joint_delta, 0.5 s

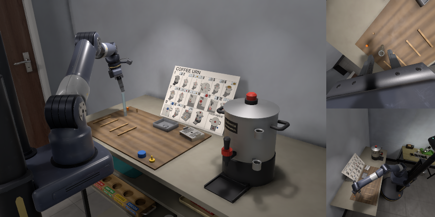R joints -41 67 33 -10 77 72, 587 407 958, 16 -9 -98, -49 -87 0, 40. Torso joints 541. Base. Camera -332 -892 1460, 64 67 -38, 71 -70 -6

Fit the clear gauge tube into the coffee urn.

R501517520498464506500 B500500500
